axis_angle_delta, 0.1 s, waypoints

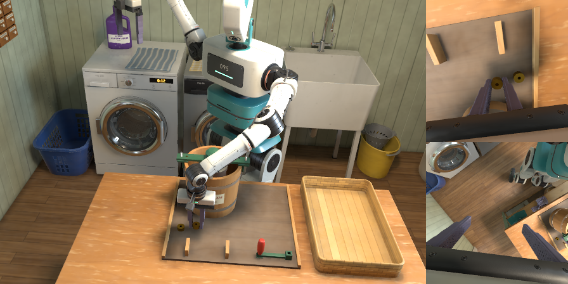R 343 -375 530, 0 0 -100, 0 100 0, 128. L 562 276 41, -10 -9 -99, 65 -76 0, 27. Base. Camera 1353 1078 1139, -61 -57 -55, -70 71 4

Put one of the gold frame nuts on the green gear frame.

right position: 0.0 0.0 0.0
left position: 0.0 0.0 4.0; rotation: -0.02 0.05 1.00 0.9; gripper: 0.0
base: 0.0 0.0 0.0
